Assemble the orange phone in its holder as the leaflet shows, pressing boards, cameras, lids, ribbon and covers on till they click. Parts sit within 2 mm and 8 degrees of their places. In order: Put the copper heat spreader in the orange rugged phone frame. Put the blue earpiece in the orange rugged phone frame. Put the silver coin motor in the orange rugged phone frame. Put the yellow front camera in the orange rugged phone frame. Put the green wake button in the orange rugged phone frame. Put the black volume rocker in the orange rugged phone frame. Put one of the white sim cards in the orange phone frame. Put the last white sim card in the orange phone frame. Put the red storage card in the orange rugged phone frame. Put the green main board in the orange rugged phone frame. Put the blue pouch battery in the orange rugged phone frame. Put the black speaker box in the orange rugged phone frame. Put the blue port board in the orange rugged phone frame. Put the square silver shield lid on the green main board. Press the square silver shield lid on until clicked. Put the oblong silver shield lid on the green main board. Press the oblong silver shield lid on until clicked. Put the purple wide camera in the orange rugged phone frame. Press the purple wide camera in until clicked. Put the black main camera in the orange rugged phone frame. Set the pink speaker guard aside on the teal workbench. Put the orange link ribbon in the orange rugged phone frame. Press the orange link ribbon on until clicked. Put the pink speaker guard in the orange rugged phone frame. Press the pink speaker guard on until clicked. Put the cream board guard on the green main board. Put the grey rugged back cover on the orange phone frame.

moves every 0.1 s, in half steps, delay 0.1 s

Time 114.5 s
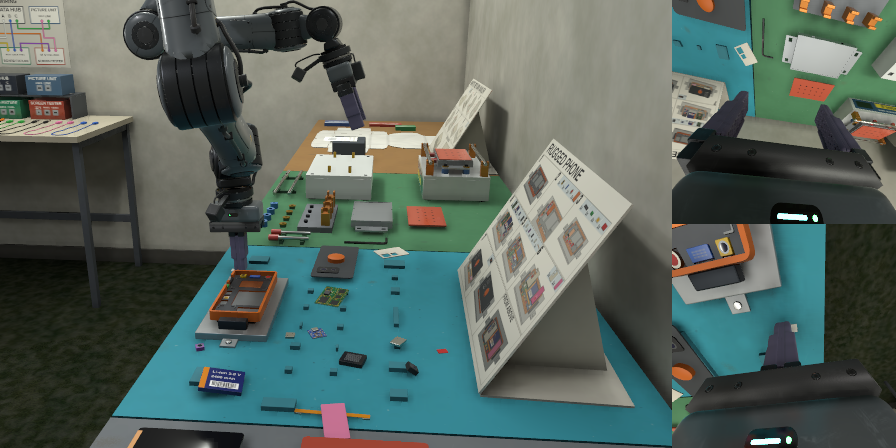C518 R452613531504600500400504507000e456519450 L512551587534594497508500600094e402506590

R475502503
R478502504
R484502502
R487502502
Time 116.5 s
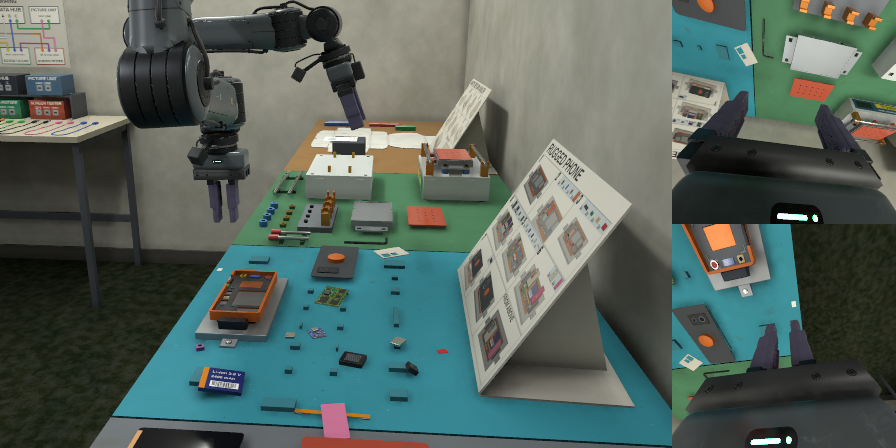C518 R447585531504600500400504508020e445517442 L511551587534594497508500600094e402506590

R500480500
hold
hold
hold
hold
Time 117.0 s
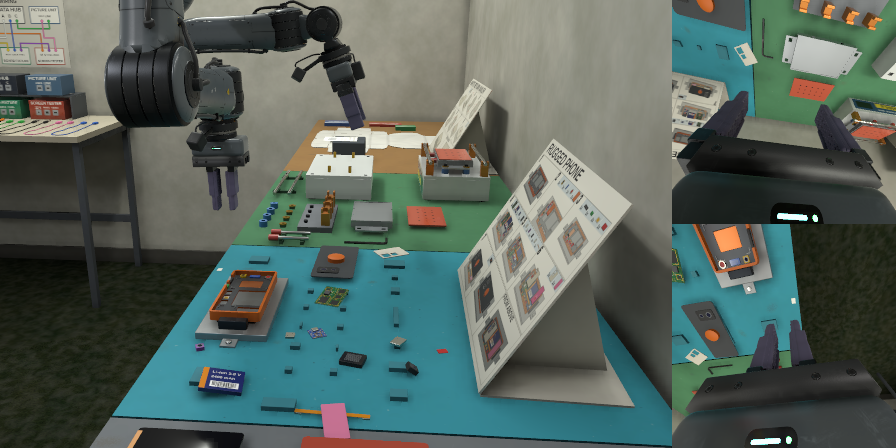C518 R447582531504600500400504508020e444517442 L511551587534594497508500600094e402506590

B496504500
B489511500
B482519501
B475525501
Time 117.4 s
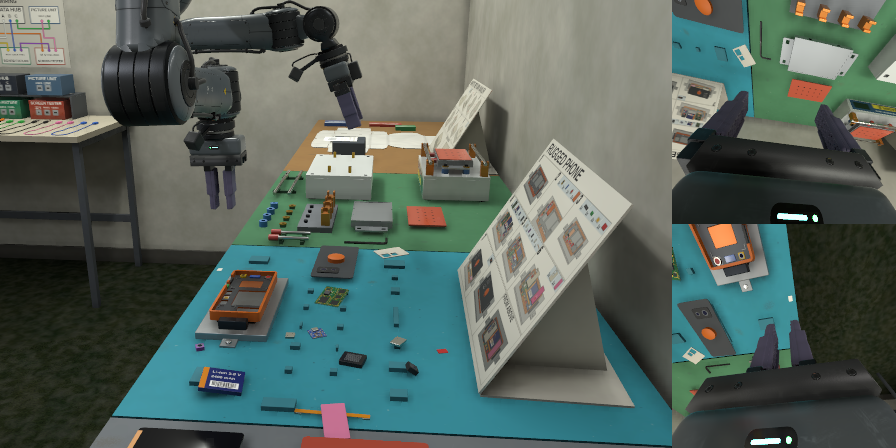C518 R445582534504600500400504508020e442517444 L509551590534594497507500600094e400506592

B469532501
B463537501
B459542501
B456545501
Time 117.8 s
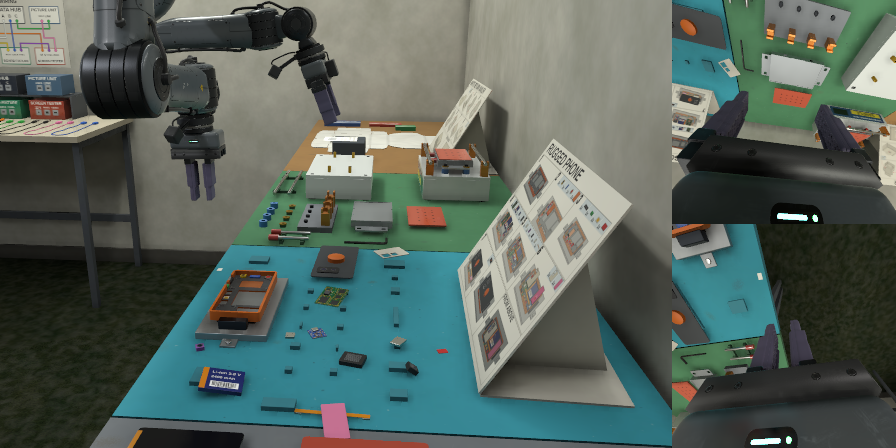C518 R429582552504600500400504508020e426517464 L493551609534594498507500600094e384506612

B454546502
B453547502
B454546501
B455545501
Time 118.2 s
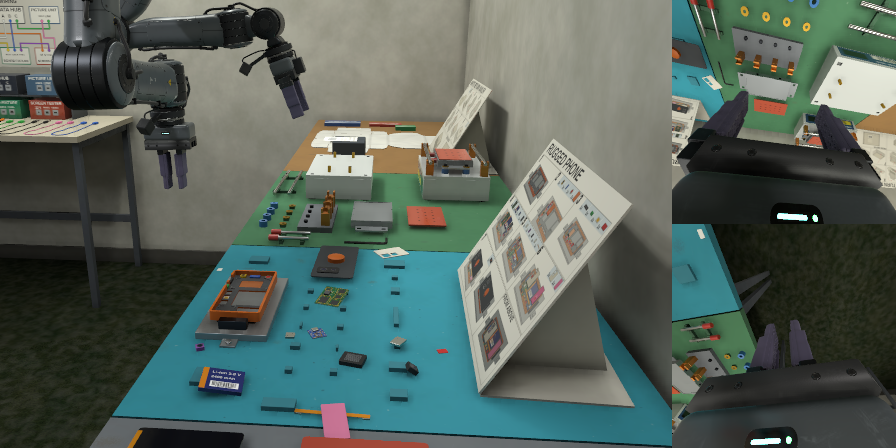C518 R410582575504600500400504507020e407517486 L473551631534594498507500600094e364506633

B459542502
B463538502
B468532501
B474526500
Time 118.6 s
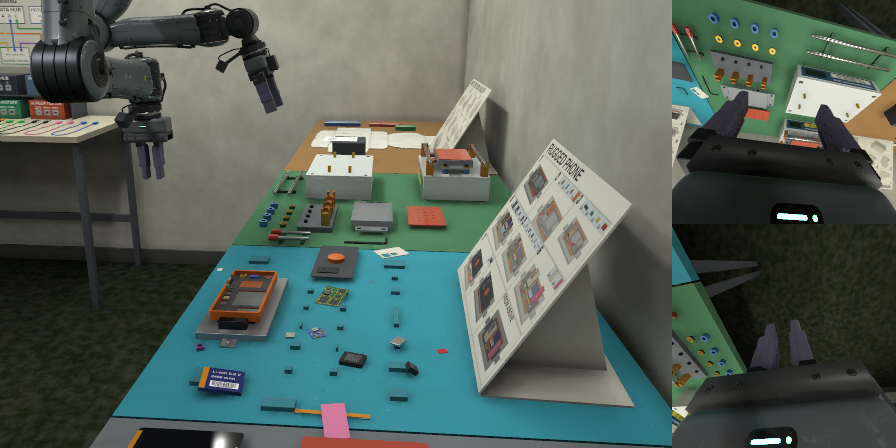C518 R394582593504600500400504507020e392517504 L457551650534594498506500600094e348506651

B481519500
B488512501
hold
hold
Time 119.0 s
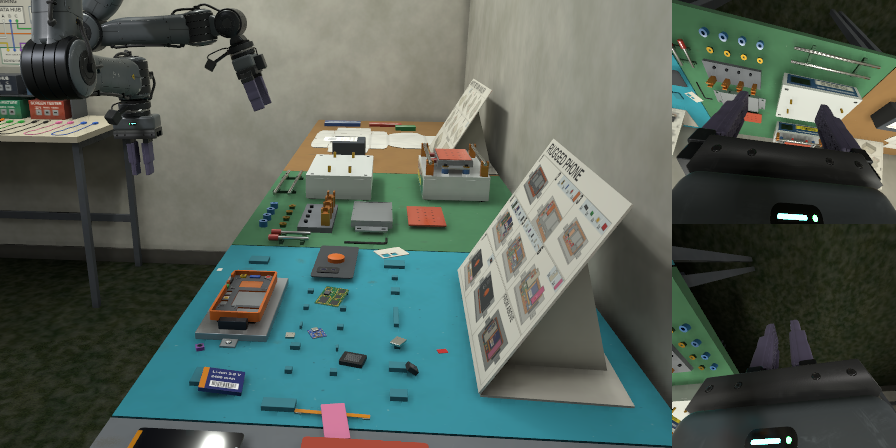C518 R388582599504600500400504507020e387517510 L452551656534594498506500600094e343506657

hold
hold
R498498501
hold
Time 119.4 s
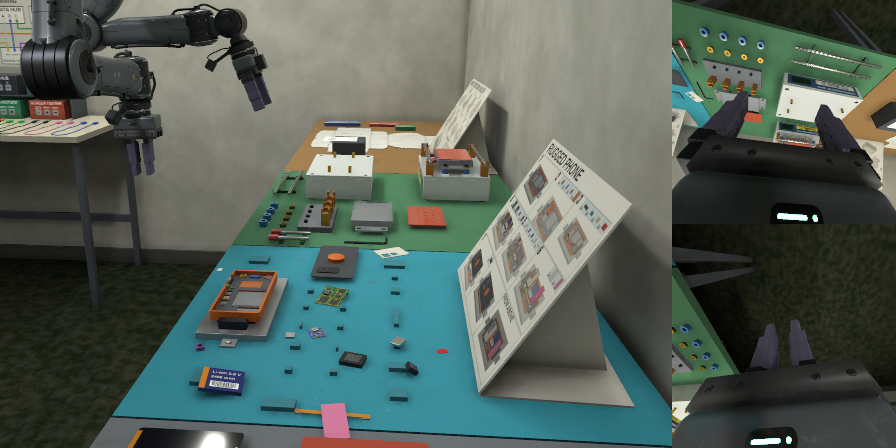C518 R389582599504600500400504507020e387517510 L452551655534594498506500600094e343506657

hold
hold
R500504500 L500504500
R500518500e500518500 L500518500e500518500
R500534500e500536500 L500534500e499536498
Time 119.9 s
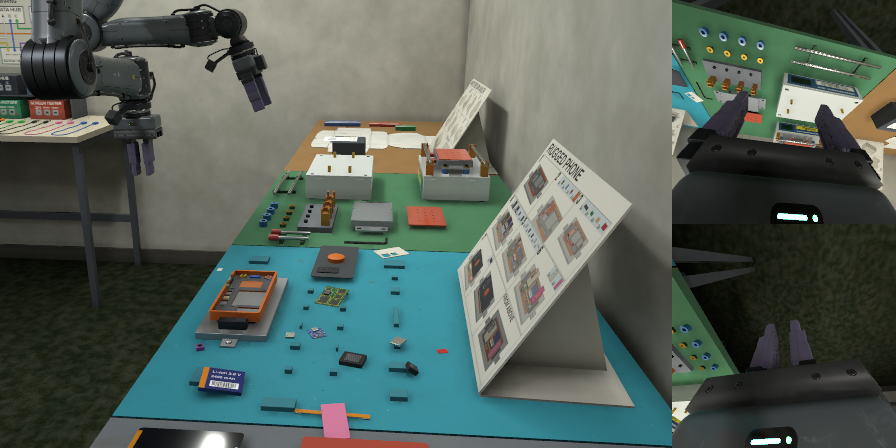C518 R389584599504600500400504507020e387519510 L452553655534594498506500600094e343507657

R500540500e497544500 L500540500e500544497
R500532500e497536500 L500532500e500536500
R500518500e500520500 L500518500e500520500
R500506500 Le500506500
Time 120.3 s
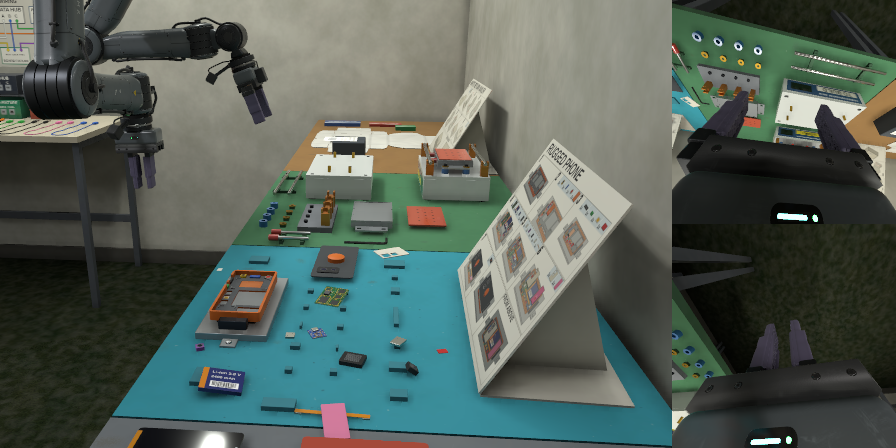C518 R389591599504600500400504507020e387526510 L452560655534594498506500600094e343515657

hold
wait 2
R501500502
R508498504500502500500
R521496509502508499500
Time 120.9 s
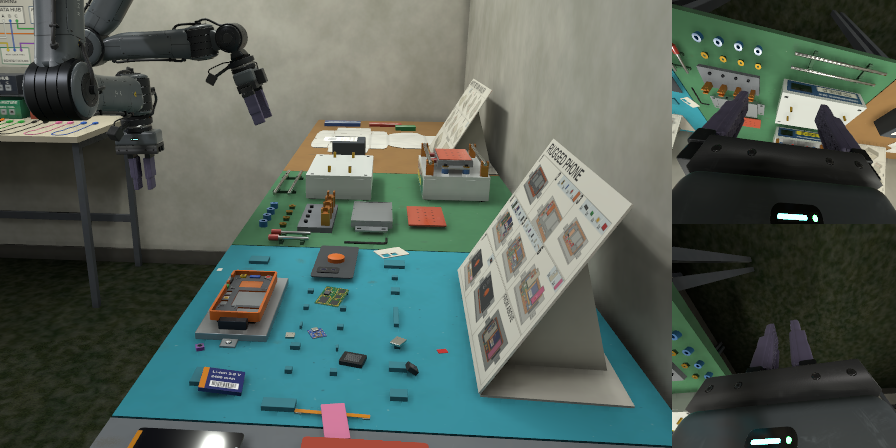C518 R389591599504600500400504507020e387526510 L452560655534594498506500600094e343515657

R536494516504512499500
R551492520506516498500
R563488519506522498500
R577486519508526497500
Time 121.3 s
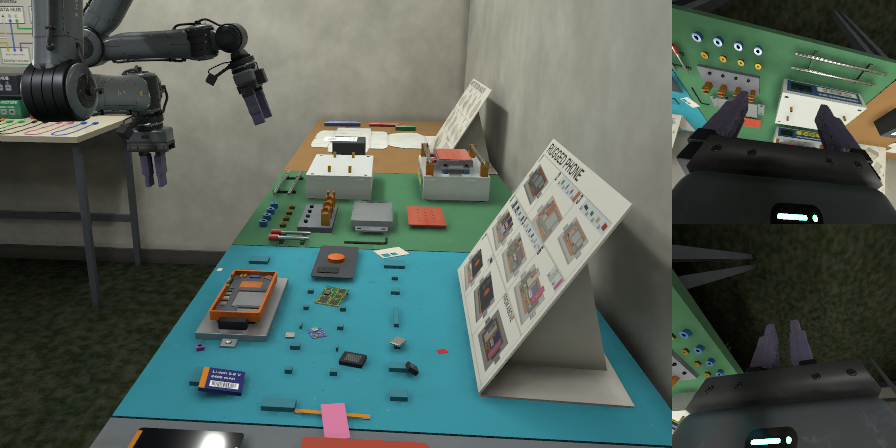C518 R398589602505600503402504517020e384527513 L452560655534594498506500600094e343515657

R586486514508530497500
R596484507508534497500
R601484497508536497500
R605486482507540500500
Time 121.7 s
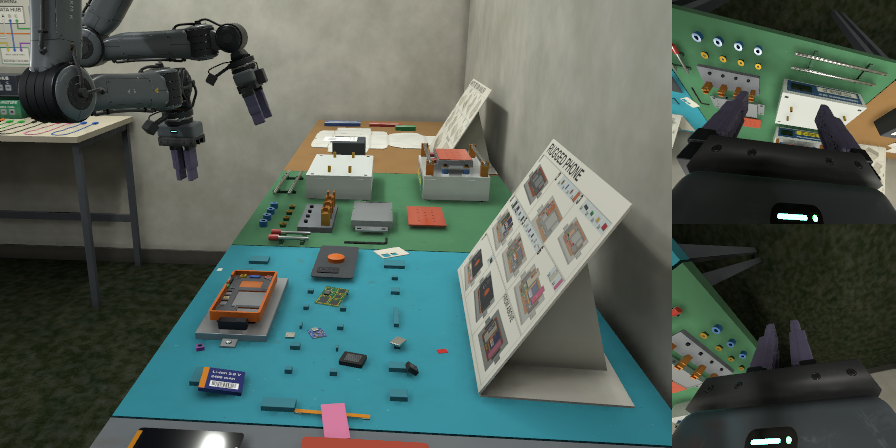C518 R418586605507599507409504541020e381528518 L452560655534594498506500600094e343515657

R608490465507544500500
R602496449507546500500
R594500433506546501500
R583504416504548502500
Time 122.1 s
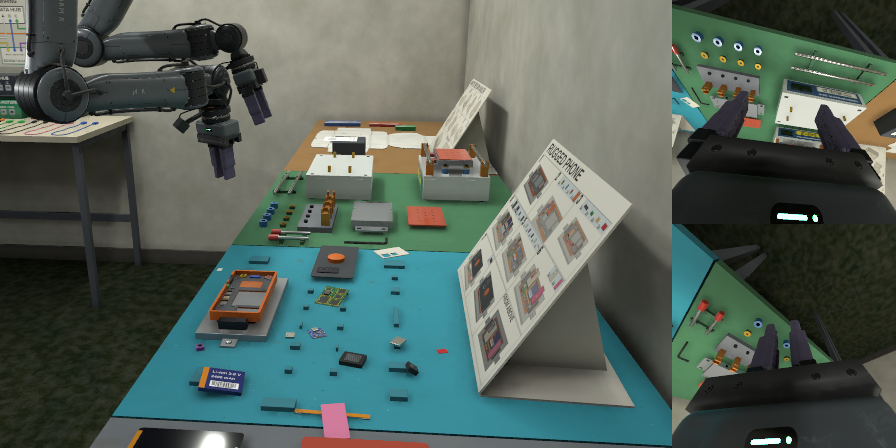C518 R438584598509599510424501565020e376529524 L452560655534594498506500600094e343515657

R569512404502548503500
R554518393501546504500
R536522386498546504500
R519524383496544505500
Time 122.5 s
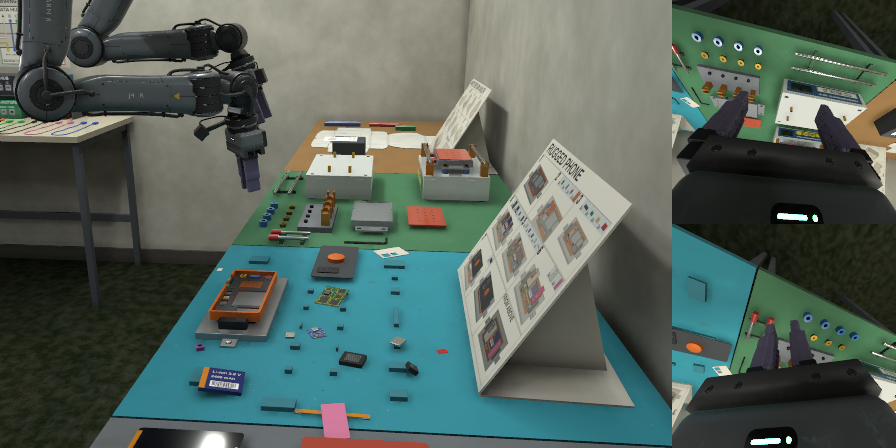C518 R455587575509599508456496590020e368528531 L452560655534594498506500600094e343515657

R504526382497542507500
R490526389497538507500
R478524397496534508500
R474522408495530506500
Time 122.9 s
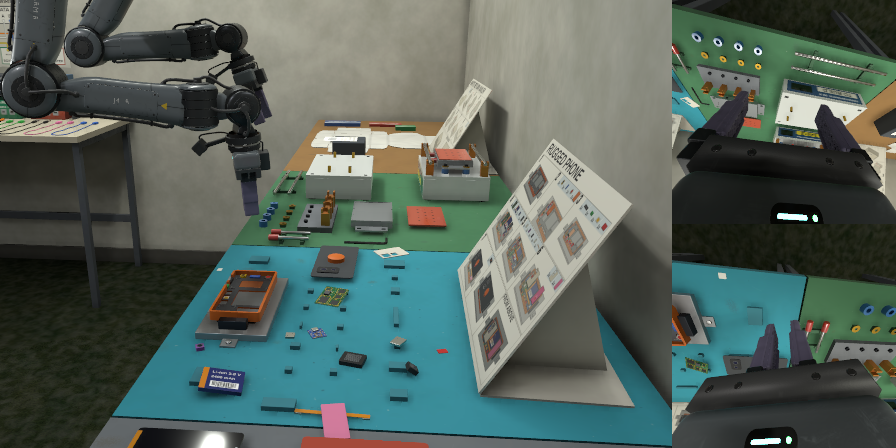C518 R456593553506600505482496598020e364528535 L452560655534594498506500600094e343515657

R471520422495526506500
R472516437496520505500
R475512451496516505500
R482508468498510504500
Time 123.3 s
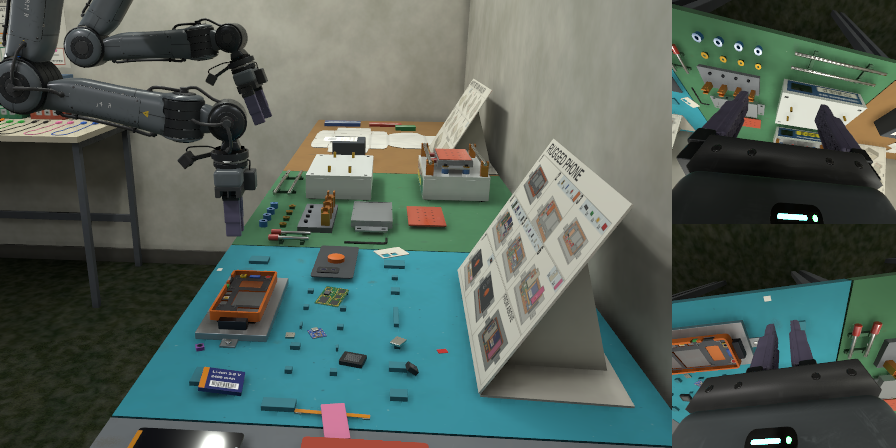C518 R449597533501600501504499600020e359526537 L452560655534594498506500600094e343515657

R491504484498504501500
hold
hold
R500500500
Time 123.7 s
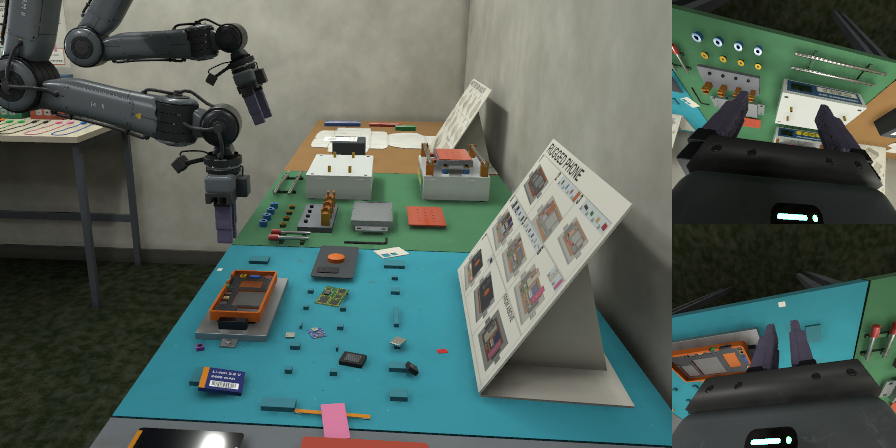C518 R447598530500600500507500600020e359526537 L452560655534594498506500600094e343515657

hold
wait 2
R500500500499500496500
R500502500499500488500
R497504500499500481500
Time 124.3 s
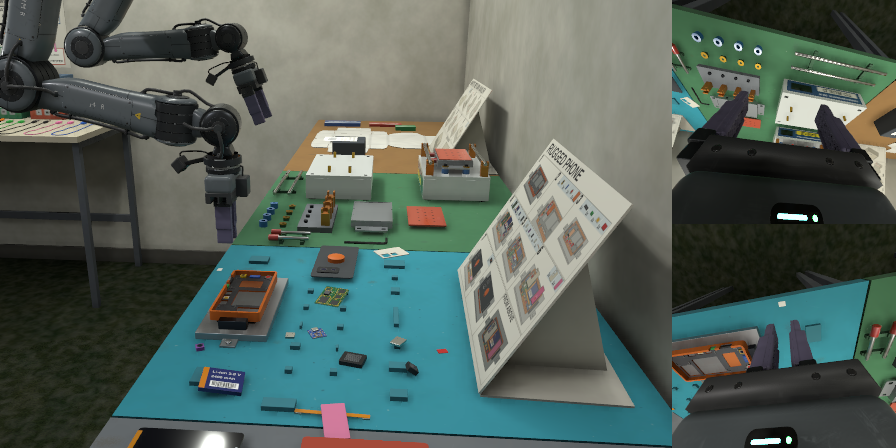C518 R447598530503600500507500600020e357525536 L452560655534594498506500600094e343515657

R497504500497500472500
R497506500496502464500
R496508501497500455500
R494508502496500449500
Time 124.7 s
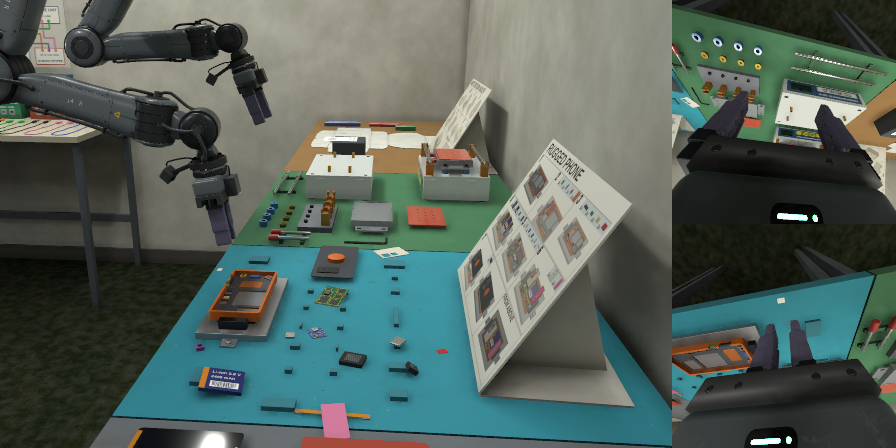C518 R447599530525597498508500600020e344519529 L452560655534594498506500600094e343515657

R494508502496500446500
R494508499495500445500
R496508498495500445500
R496508501495500445500
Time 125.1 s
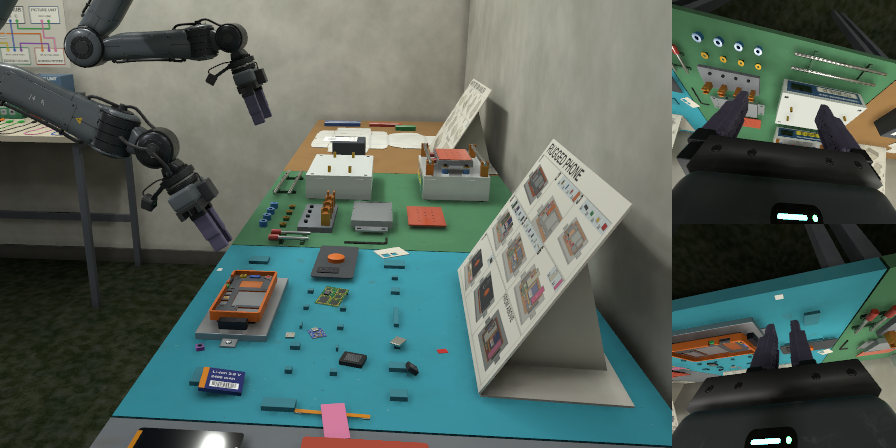C518 R446601530561579496508500600020e333512528 L452560655534594498506500600094e343515657

R496508501495500445500
R494508502495500445500
R496508501495500445500
R496508501496500446500
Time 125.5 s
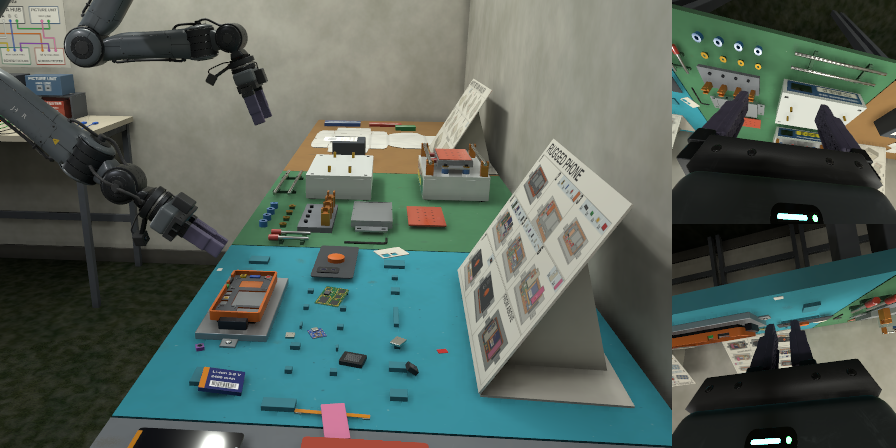C518 R445603531588548494507500600020e334513531 L452560655534594498506500600094e343515657

R496506501497500451500
R496506501496500456500
R497506500497500465500
R500506500497500475500
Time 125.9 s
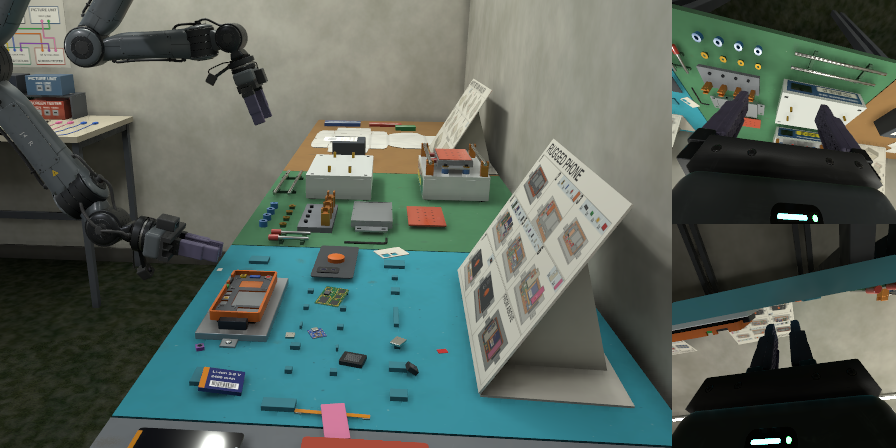C518 R443605531599515493507500600020e344520534 L452560655534594498506500600094e343515657

R500510500498500484500
R500514500499500491500
R500516500
R500514500
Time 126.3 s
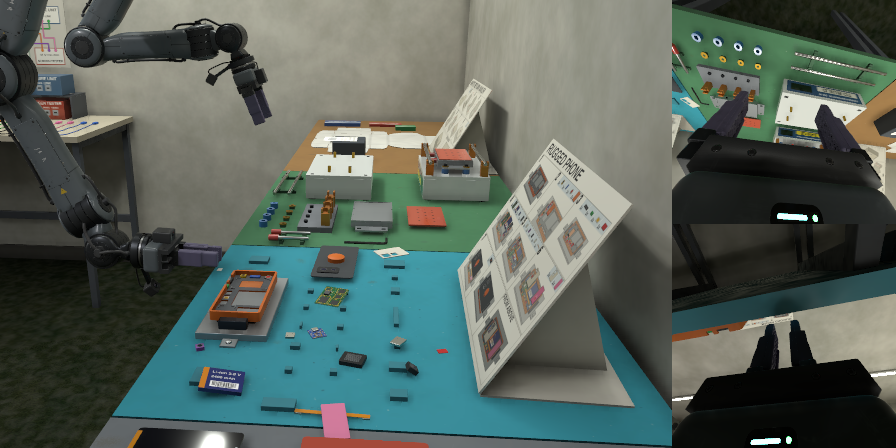C518 R443607531600504493507500600020e352523536 L452560655534594498506500600094e343515657

R500510500
R500506500
hold
hold
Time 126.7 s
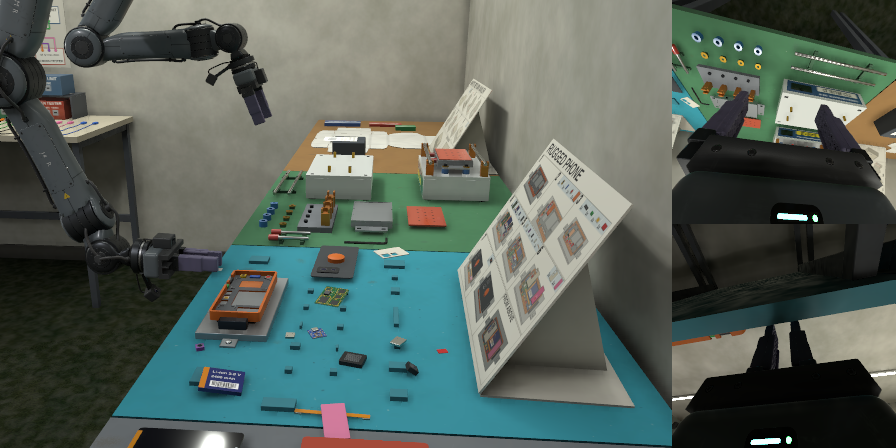C518 R443609531600504493507500600020e353524536 L452560655534594498506500600094e343515657

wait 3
R500502500
R500504500
R500504500
R500504500
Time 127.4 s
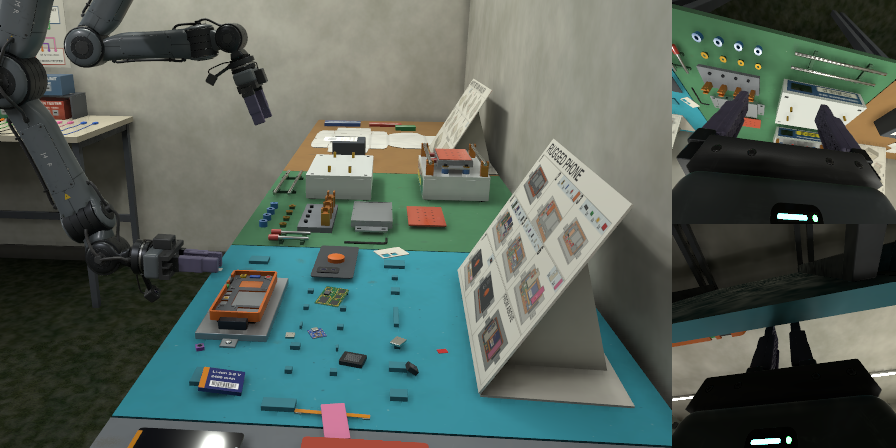C518 R443610531600504493507500600020e354524536 L452560655534594498506500600094e343515657

hold
hold
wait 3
R500502500500500500497
hold
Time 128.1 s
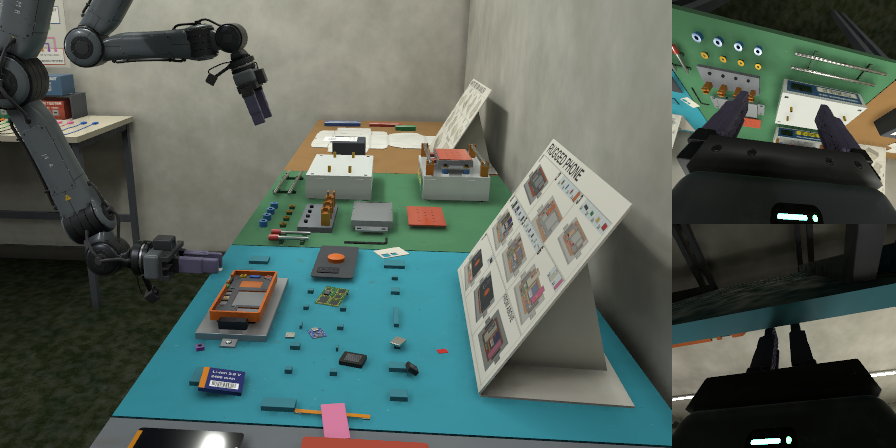C518 R443610531600503493507500600020e354524536 L452560655534594498506500600094e343515657

hold
hold
hold
R500502500501500502497
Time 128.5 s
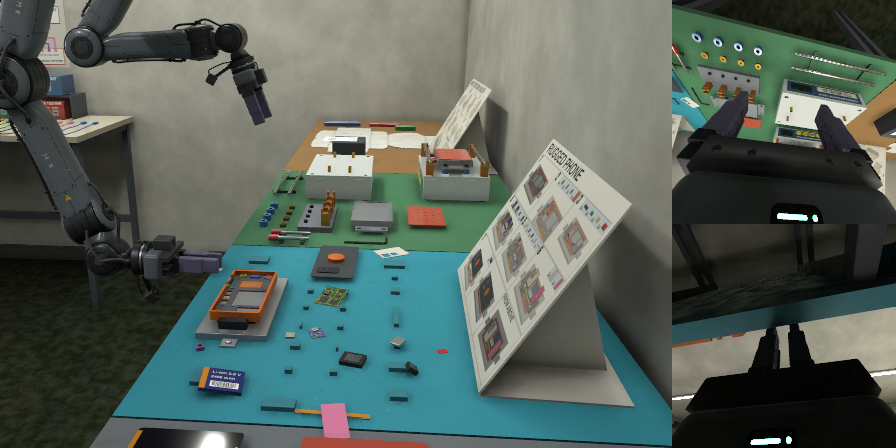C518 R443610531600503493507500600017e355525536 L452560655534594498506500600094e343515657

hold
R500502500500500500497
hold
R498502501501500502497
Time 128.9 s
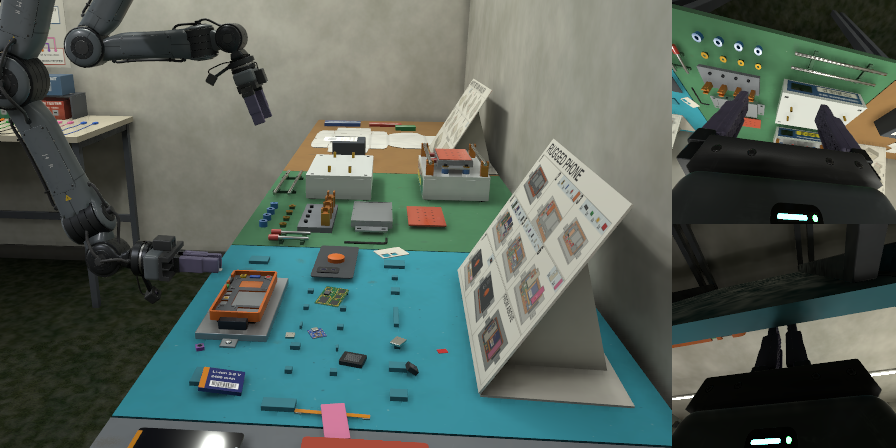C518 R443610531600503493507500600012e355525536 L452560655534594498506500600094e343515657

R498502501
hold
hold
hold
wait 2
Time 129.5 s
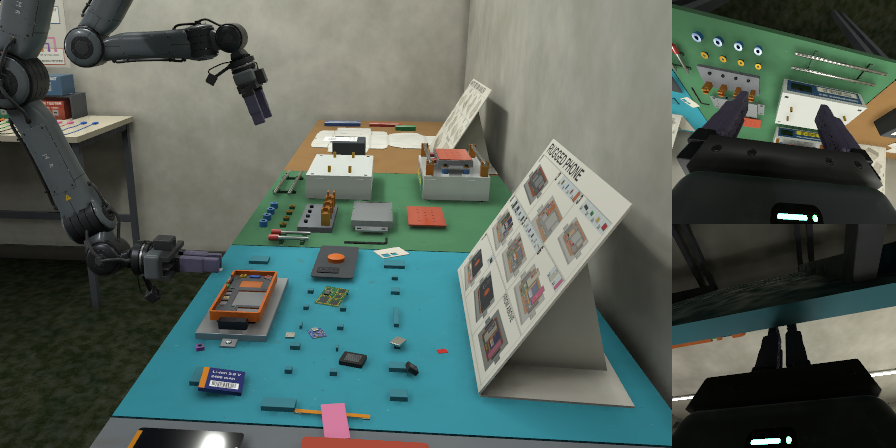C518 R443610531600503493507499600012e354524536 L452560655534594498506500600094e343515657

hold
hold
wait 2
R500500500500500500500
hold
